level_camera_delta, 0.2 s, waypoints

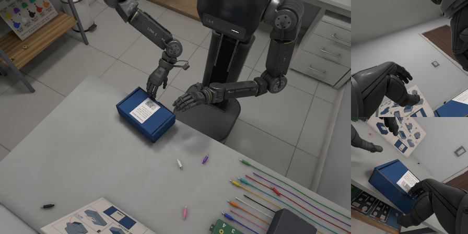R -47 845 622, -5 100 -7, -63 -9 -77, 55, tips 13 5 104, 17 73 105, 4 73 106, -11 73 102, -23 73 92. L 31 785 502, -80 32 -50, 23 94 24, 37, tips 13 -14 104, 17 -64 106, 3 -64 105, -10 -65 102, -24 -67 92. Base. Camera 1740, 3 86 50, 100 -3 0

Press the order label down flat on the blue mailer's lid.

R494526539499495500501t500501500i500499500m500500500r500500500l500499500 L499500500501500499501t500500500i500500500m500500500l500500500 B500499500
